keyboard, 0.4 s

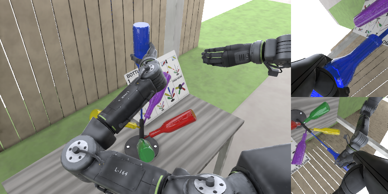R 241 334 684, -30 22 93, -90 24 -35, 81, tips 13 -11 103, 18 89 104, 3 90 105, -10 90 102, -24 88 86. L -29 377 775, -70 2 72, -72 0 -70, 35, tips 13 -18 103, 18 -76 107, 4 -54 106, -10 -65 102, -23 -71 91. Base. Camera 876, 0 60 80, 100 -1 0

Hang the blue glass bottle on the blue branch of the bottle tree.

L> d1 f75 s1 x15
